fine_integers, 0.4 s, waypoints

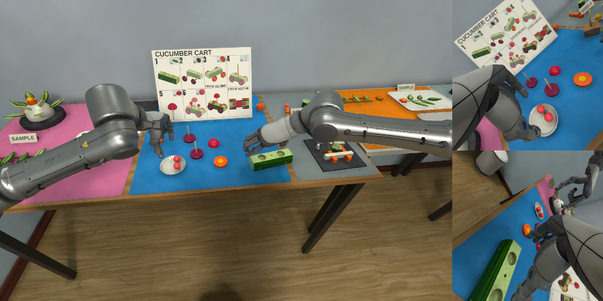R 608 -184 81, 44 3 -90, -9 100 -1, 104, tips 9 -10 133, 25 112 135, 6 112 135, -11 113 131. L 604 132 131, 0 -7 -100, -97 25 -1, 39, tips 12 -12 134, 16 -89 136, 7 -47 80, -11 -43 71. Base. Camera 137 -8 557, 71 -7 -70, -9 -100 0
60795,-18418,8068,-1235,26868,74,10370,874,-1013,13297,2481,11218,13494,645,11242,13483,-1123,11275,13119,60433,13237,13061,18892,-24519,819,3944,1229,-1237,13428,1604,-8912,13560,704,-4689,8013,-1059,-4349,7123,0,0,0

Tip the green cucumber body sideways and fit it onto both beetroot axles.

60542,-18903,7794,-2163,26472,-302,10318,862,-1031,13327,2486,11218,13508,649,11260,13482,-1119,11288,13115,60427,13232,13067,18894,-24520,819,3934,1190,-1224,13424,1606,-8930,13561,703,-4685,8018,-1059,-4346,7074,0,-9,2
